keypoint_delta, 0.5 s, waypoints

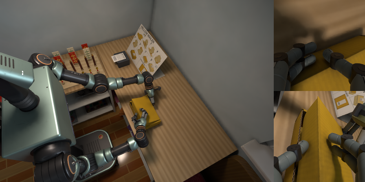R 55 971 390, -3 47 88, 74 -58 34, 33, tips 0 -26 145, 12 22 146, -12 26 147. L 163 1032 495, 25 89 -39, 12 -43 -90, 10, tips 0 14 146, 12 -13 147, -12 -13 147. Base. Camera 1082, 3 86 50, 100 -4 0

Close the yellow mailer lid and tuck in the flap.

R490521495484505494496508499t500500499i500504500m500499499 L499501499501498497500502505t500501500i500500500m500500499 B500500500
